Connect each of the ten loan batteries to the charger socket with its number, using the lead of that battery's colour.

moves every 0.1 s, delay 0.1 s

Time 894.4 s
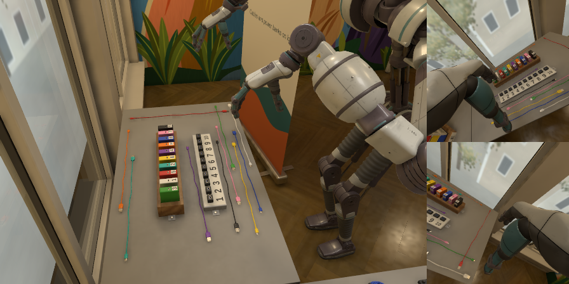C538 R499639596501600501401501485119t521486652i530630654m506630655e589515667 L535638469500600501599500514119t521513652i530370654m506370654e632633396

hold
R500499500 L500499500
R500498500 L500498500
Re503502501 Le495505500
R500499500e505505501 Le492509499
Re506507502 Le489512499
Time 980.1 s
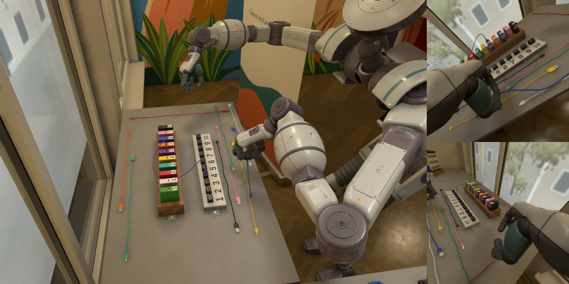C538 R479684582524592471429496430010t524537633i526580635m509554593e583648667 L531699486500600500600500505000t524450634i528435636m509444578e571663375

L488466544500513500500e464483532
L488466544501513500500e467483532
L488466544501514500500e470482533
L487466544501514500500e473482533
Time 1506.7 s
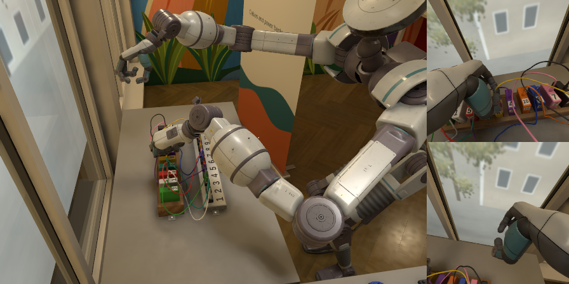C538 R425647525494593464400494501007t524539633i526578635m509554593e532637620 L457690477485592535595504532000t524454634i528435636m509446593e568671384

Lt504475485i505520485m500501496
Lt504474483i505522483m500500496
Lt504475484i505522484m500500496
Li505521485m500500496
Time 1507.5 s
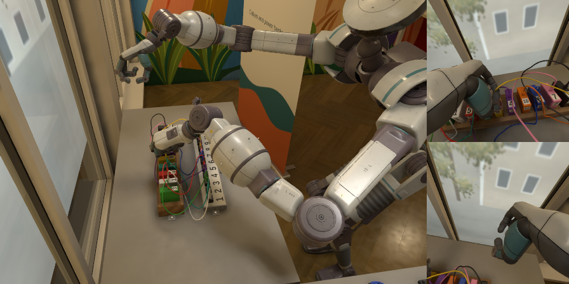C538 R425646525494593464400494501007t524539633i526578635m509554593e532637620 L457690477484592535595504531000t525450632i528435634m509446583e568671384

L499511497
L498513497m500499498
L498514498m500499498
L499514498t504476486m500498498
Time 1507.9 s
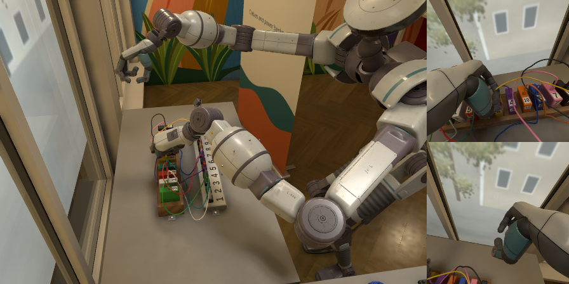C538 R425646525494593464400494501007t524539633i526578635m509554593e532637620 L457691476484592535595505531000t525450632i528435633m509445580e569672383

L499516498
L498517498
Li504521487
hold
hold
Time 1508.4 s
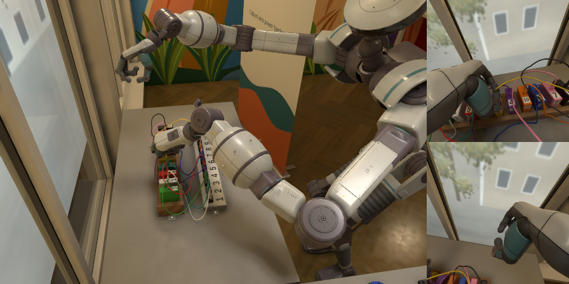C538 R425646525494593464400494501007t524539633i526578635m509554593e532638620 L457692476483592535595505531000t525450631i529435633m509444578e569673383

L498502499t503478487i504519488m500500501
L498502498t501489494i501508495m500501505
Lt500505499i499493500m500502510
Lt499512502i498485502m500501513
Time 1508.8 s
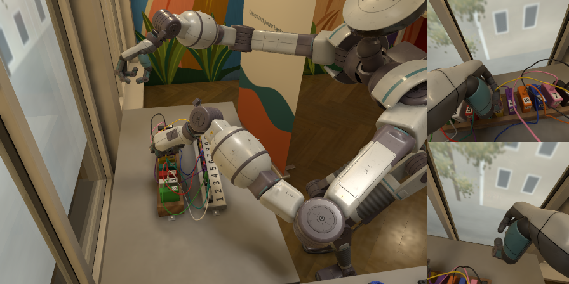C538 R424647525494593464400494501007t524539633i526578635m509554593e531638620 L457691476485592535595504531000t525451631i528435633m509445583e568672383

Lt499514503i497484503
L500499499t499511502i498488502m500501504
L501488495t500504500i500497500m500500502
L502475490
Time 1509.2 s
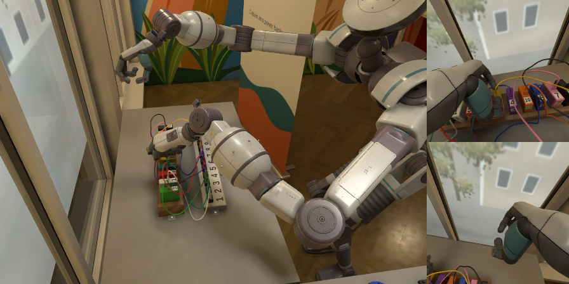C538 R424647524494593464400494501007t524539633i526578635m509554593e532637620 L457690475485592535595504532012t524465633i526419635m509446592e569672383

L503463485t500499500e500480489
L504458481i500501500e501476486
L506455476
L508459471
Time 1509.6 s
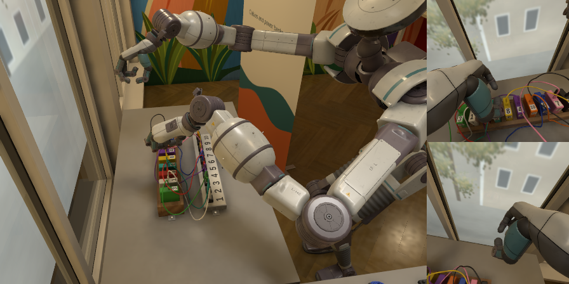C538 R425647525494593464400494501007t524539633i526578635m509554593e532637620 L459673467484592535595504532010t524464633i526420635m509446593e569663378

L510467463
L512477456e523486473
L514486451e529489470
L514491450e531491471
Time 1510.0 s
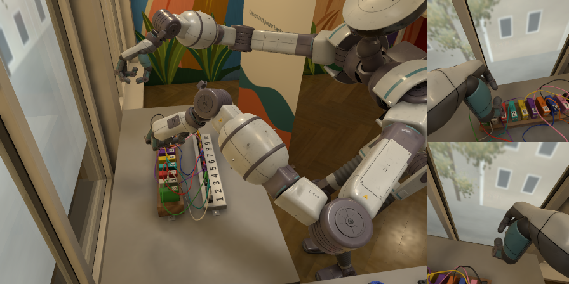C538 R424646525494593464400494501007t524539633i526578635m509554593e532637620 L464662449484592535595504532010t524464633i526420635m509446593e578657367

L514495451e532494473
L513496455e530494477
L511498463e525494482
L508498472
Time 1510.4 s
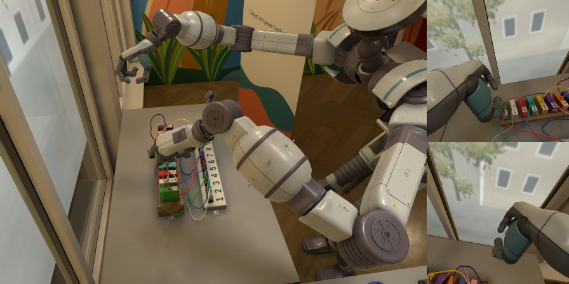C538 R425646524494593464400494501007t524539633i526578635m509554593e532637620 L469660431484592535595504532010t524464633i526420635m509446593e591655357

L504500485
hold
hold
hold
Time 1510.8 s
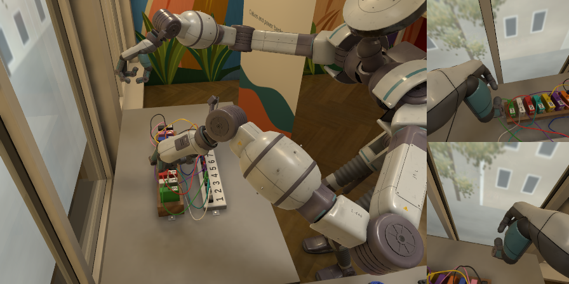C538 R424647525494593464400494501007t524539633i526578635m509554593e532637620 L471660427485592535595504532010t524464633i526420635m509446593e594654355

L500499500
hold
hold
hold
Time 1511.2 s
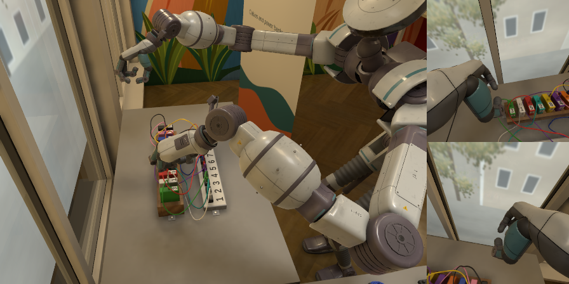C538 R425646524494593464400494501007t524539633i526578635m509554593e532637620 L471660427485592535595504532010t524464633i526420635m509446593e594654355

hold
hold
hold
hold
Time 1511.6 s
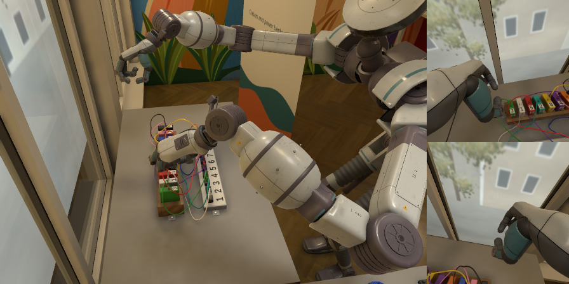C538 R425647525494593464400494501007t524539633i526578635m509554593e532637620 L471660427485592535595504532010t524464633i526420635m509446593e594654355

hold
hold
hold
hold
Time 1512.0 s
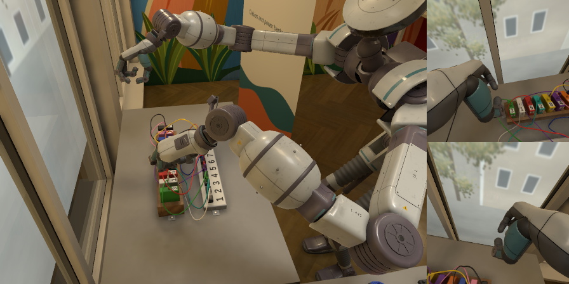C538 R425646525494593464400494501007t524539633i526578635m509554593e532637620 L471660427485592535595504532010t524464633i526420635m509446593e594654355

done
